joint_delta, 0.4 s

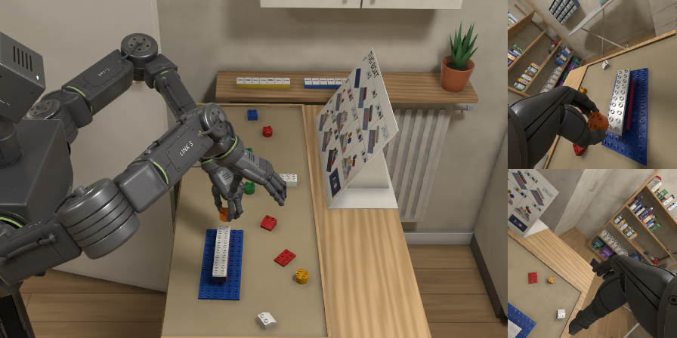R joints 131 19 -110 95 92 -71 75, 537 -10 331, 0 0 -100, 100 0 0, 81, tips 13 -10 103, 18 89 104, 3 90 105, -11 90 102, -24 88 86. L joints 106 62 -118 122 76 -39 22, 468 168 113, 0 0 -100, -71 71 0, 25, tips 13 -19 104, 20 -57 106, 6 -57 105, -8 -36 47, -18 -35 43. Torso joints 724. Base. Camera 529 -953 1172, 0 77 -64, 100 1 1

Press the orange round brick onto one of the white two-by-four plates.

R500500500501500500501500 L468485496502456520524485t501484496i499509498m500507498r500500500l500500500 B500500500
